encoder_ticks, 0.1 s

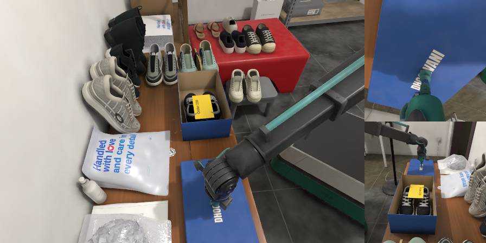R joints -69 70 170 170 0 -70 72, 330 717 459, 0 -1 -100, -5 -100 1, 0. Torso joints 432. Camera 238 917 1101, 46 -46 -76, -75 -66 -6
1267,2845,170,170,2046,1247,2865,0,432

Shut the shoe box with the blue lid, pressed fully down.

1267,2839,171,171,2046,1254,2865,0,432
